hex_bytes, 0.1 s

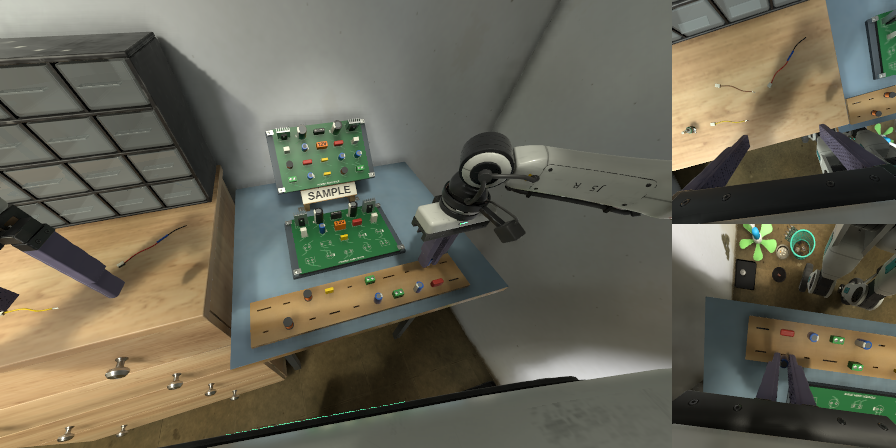R 211 437 275, 0 100 0, -97 0 -26, 14. L -383 294 131, 0 100 0, 99 0 14, 128. Base. Head -8 49. Camera 1330, 0 75 66, 100 0 0

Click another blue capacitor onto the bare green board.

74F8607C3800800800FFF800800800800800800000800800800800800
